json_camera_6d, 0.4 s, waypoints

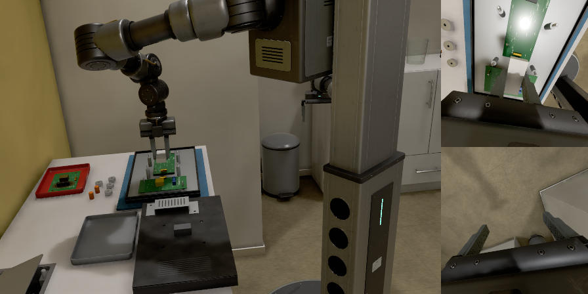R 423 -124 1907, 6 93 37, -99 1 13, 110. L -192 25 1425, 6 93 37, 99 -9 7, 30. Base. Camera 645, -6 -93 -37
{"right": {"position": [0.423, -0.124, 1.907], "rotation": [-0.118, 0.376, -0.919, -0.991, 0.013, 0.133], "gripper": 0.110}, "left": {"position": [-0.192, 0.025, 1.425], "rotation": [-0.102, -0.364, 0.926, 0.993, -0.092, 0.074], "gripper": 0.030}, "base": [0.000, 0.000, 0.000]}

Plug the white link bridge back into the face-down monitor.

{"right": {"position": [0.422, -0.124, 1.906], "rotation": [-0.118, 0.376, -0.919, -0.991, 0.013, 0.133], "gripper": 0.110}, "left": {"position": [-0.191, 0.040, 1.432], "rotation": [-0.102, -0.364, 0.926, 0.993, -0.093, 0.073], "gripper": 0.000}, "base": [0.000, 0.000, 0.000]}
